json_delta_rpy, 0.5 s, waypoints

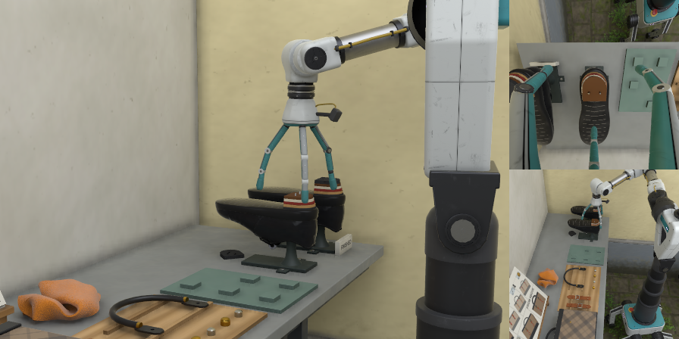R 337 -527 180, 1 0 -100, 68 74 1, 175, tips 0 -97 200, 84 48 200, -84 48 199. Base. Camera 31 1090 477, 24 -96 -15, -97 -24 0

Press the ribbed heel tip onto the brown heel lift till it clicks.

{"arm": {"position": {"x": 110.0, "y": -130.2, "z": 11.0}, "rotation": {"roll": -3.7, "pitch": -1.2, "yaw": 4.6}, "thumb": {"thumb_x": 0.0, "thumb_y": 0.1, "thumb_z": 0.0}, "index": {"index_x": 0.0, "index_y": 0.0, "index_z": 0.2}, "middle": {"middle_x": 0.6, "middle_y": -0.2, "middle_z": -0.4}}, "base": {"forward": 0.0, "left": 0.2, "turn_left": 0.0}}
